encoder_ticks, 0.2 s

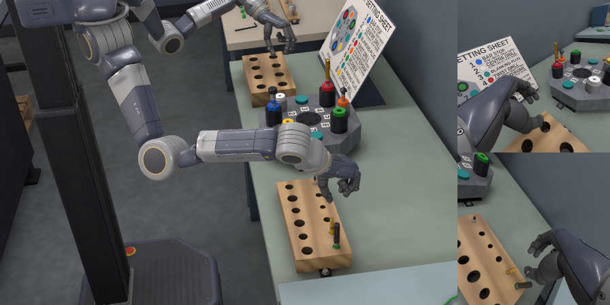R joints 57 47 -37 62 57 -75 -51, 558 -440 943, 5 2 -100, 90 43 5, 25, tips 15 27 125, 24 67 125, 7 67 125, -10 40 66, -21 39 60. L joints 48 34 -25 70 66 -83 -39, 541 288 952, -1 -48 -88, -90 39 -21, 30, tips 15 -25 124, 24 -69 125, 6 -69 125, -10 -40 66, -22 -39 60. Torso joints 664. Base. Camera 302 -1462 1820, 2 81 -58, 99 -8 -9
2702,2582,1631,2755,2699,1191,1467,25,15,27,125,24,67,125,7,67,125,-10,40,66,-21,39,60,2590,2437,1768,2848,2796,1102,1608,30,15,-25,124,24,-69,125,6,-69,125,-10,-40,66,-22,-39,60,664,0,0,2048

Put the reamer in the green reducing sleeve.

2719,2604,1653,2661,2724,1201,1371,25,15,26,125,24,67,125,7,66,125,-10,41,66,-21,39,60,2590,2438,1768,2847,2796,1102,1608,30,15,-24,124,24,-70,125,6,-70,125,-10,-40,66,-21,-39,60,664,0,0,2048
